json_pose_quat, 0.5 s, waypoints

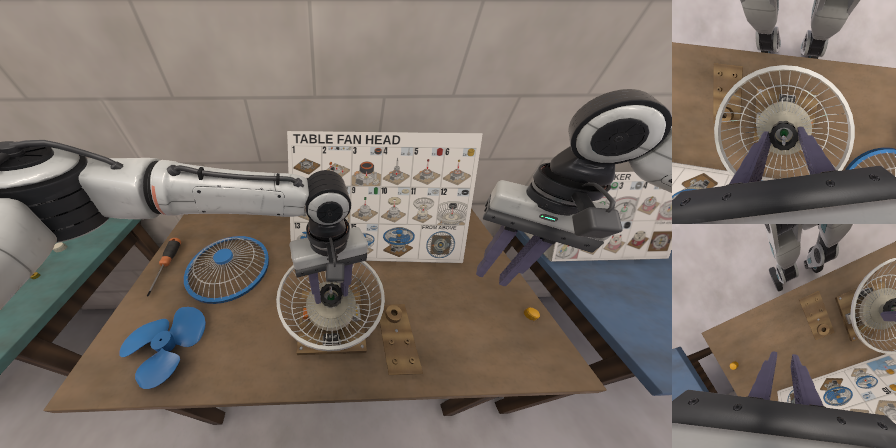R 380 -300 228, 0 0 -100, 55 84 0, 26. L 411 -2 124, 0 -1 -100, -25 97 -1, 51. Base. Camera 153 -3 572, 73 -3 -68, -4 -100 0
{"right": {"position": [0.380, -0.300, 0.228], "rotation": [0.001, -0.285, -0.959, 0.001], "gripper": 0.026}, "left": {"position": [0.411, -0.002, 0.124], "rotation": [0.000, 0.124, -0.992, 0.004], "gripper": 0.051}, "base": [0.000, 0.000, 0.000]}

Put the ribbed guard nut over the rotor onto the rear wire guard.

{"right": {"position": [0.380, -0.300, 0.229]}, "left": {"position": [0.412, -0.001, 0.114], "gripper": 0.041}}
